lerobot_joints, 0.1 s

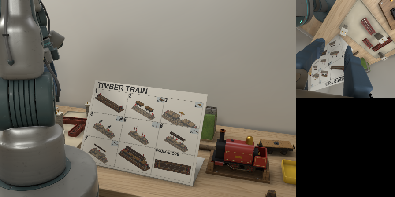R joints -48 13 125 -17 45 106, 341 272 1081, 15 -15 -98, 70 71 0, 56. Torso joints 260. Base. Camera -391 -608 1439, 78 53 -33, 56 -83 1
{"j1.pos": -48.4, "j2.pos": 12.5, "j3.pos": 124.7, "j4.pos": -17.4, "j5.pos": 44.5, "j6.pos": 105.6, "grip.pos": 62, "t1.pos": 259.8, "forward.pos": 0.0, "left.pos": 0.0, "turn_left.pos": 0.0}

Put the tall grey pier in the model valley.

{"j1.pos": -50.1, "j2.pos": 19.5, "j3.pos": 125.0, "j4.pos": -20.8, "j5.pos": 39.4, "j6.pos": 114.7, "grip.pos": 62, "t1.pos": 259.8, "forward.pos": 0.1, "left.pos": -0.1, "turn_left.pos": 0.0}
